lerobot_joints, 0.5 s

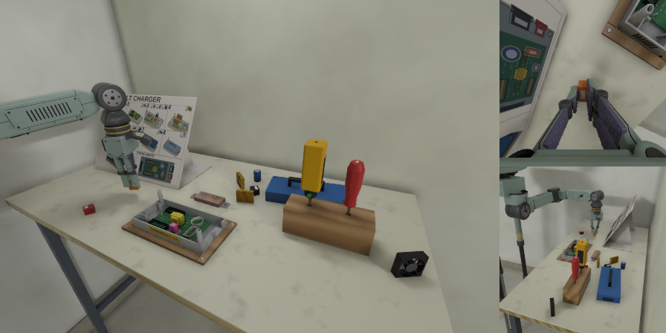R joints -85 94 82 104 85 97 42, 641 268 860, 0 1 -100, -88 -47 0, 13. Torso joints 616. Base. Camera 274 -333 1182, 80 42 -43, 46 -89 -3
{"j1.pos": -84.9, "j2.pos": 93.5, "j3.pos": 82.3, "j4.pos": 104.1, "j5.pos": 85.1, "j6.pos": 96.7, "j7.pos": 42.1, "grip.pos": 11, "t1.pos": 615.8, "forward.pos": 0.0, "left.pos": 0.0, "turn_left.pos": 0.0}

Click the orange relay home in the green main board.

{"j1.pos": -85.8, "j2.pos": 97.7, "j3.pos": 78.6, "j4.pos": 121.4, "j5.pos": 77.3, "j6.pos": 95.7, "j7.pos": -6.3, "grip.pos": 0, "t1.pos": 615.7, "forward.pos": -0.2, "left.pos": 0.1, "turn_left.pos": 0.0}
